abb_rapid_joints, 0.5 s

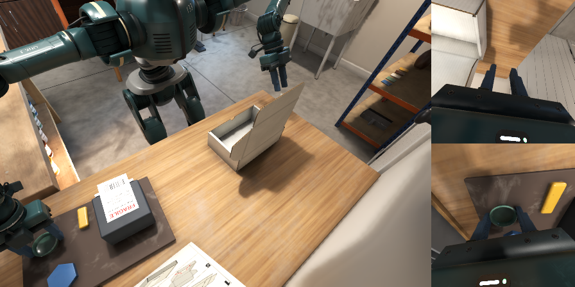R joints 108 87 -120 75 95 -69 -10, 400 -627 28, 16 -2 -99, 5 100 -2, 54. L joints 128 53 -125 128 -108 63 -103, 467 203 157, 55 -2 -83, 4 100 -1, 30. Torso joints 375. Base. Camera 761 -424 610, -43 45 -78, 67 74 5
T_ROB_R: MoveAbsJ [108.1,87.3,-119.9,75.1,94.7,-69.3,-10.3], vmax, fine, tool0;
T_ROB_R: g_MoveTo 53.8;
T_ROB_L: MoveAbsJ [128.2,52.5,-125.0,127.7,-107.9,62.5,-103.1], vmax, fine, tool0;
T_ROB_L: g_MoveTo 30.3;
Set_torso [374.8];
Set_base [0.0,0.0,0.0];

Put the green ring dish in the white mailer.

T_ROB_R: MoveAbsJ [110.0,88.1,-117.3,76.5,93.0,-73.5,-9.3], vmax, fine, tool0;
T_ROB_R: g_MoveTo 42.1;
Set_base [0.0,0.1,0.0];
